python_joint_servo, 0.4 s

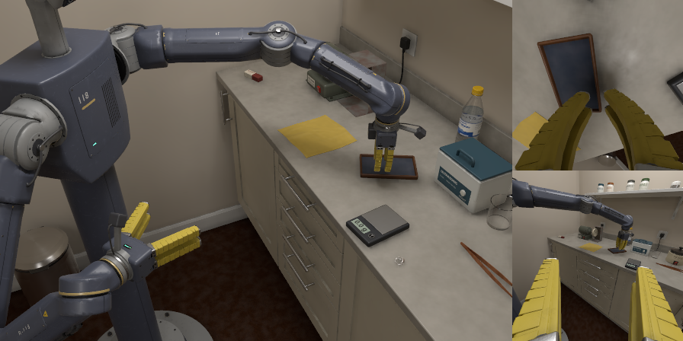R joints -3 42 19 132 -83 78 -65, 393 -249 1132, 28 96 -7, 96 -28 -3, 110. L joints 92 20 -119 44 131 -89 -124, 785 313 939, 0 14 -99, 14 -98 -14, 23. Camera 824 -948 1854, -26 76 -60, 96 29 -5
right.servo_j([-0.058, 0.736, 0.339, 2.295, -1.446, 1.353, -1.132])
right.gripper.move(0.110)
left.servo_j([1.599, 0.354, -2.076, 0.772, 2.283, -1.555, -2.158])
left.gripper.move(0.023)

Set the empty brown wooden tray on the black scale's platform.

left.servo_j([1.589, 0.348, -2.084, 0.743, 2.292, -1.578, -2.154])
left.gripper.move(0.022)
